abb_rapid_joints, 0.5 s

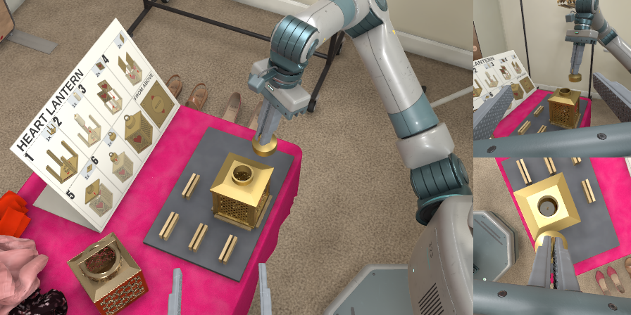R joints 143 50 -100 103 -54 100 21, 488 -269 217, 18 13 -98, 59 -81 0, 5. L joints 78 31 -22 96 -60 72 -12, 576 83 315, 1 -100 -7, -99 -2 10, 128. Torso joints 316. Base. Camera 556 413 1150, -1 -56 -83, -100 1 1
T_ROB_R: MoveAbsJ [142.9,50.0,-100.0,102.9,-54.0,99.9,20.6], vmax, fine, tool0;
T_ROB_R: g_MoveTo 5.0;
T_ROB_L: MoveAbsJ [78.1,31.4,-22.4,95.9,-60.4,71.5,-12.4], vmax, fine, tool0;
T_ROB_L: g_MoveTo 128.0;
Set_torso [316.1];
Set_base [0.0,0.0,0.0];

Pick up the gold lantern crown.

T_ROB_R: MoveAbsJ [135.3,42.8,-95.3,94.3,-53.1,100.9,-1.8], vmax, fine, tool0;
T_ROB_R: g_MoveTo 0.3;
Set_base [-0.1,0.0,0.0];
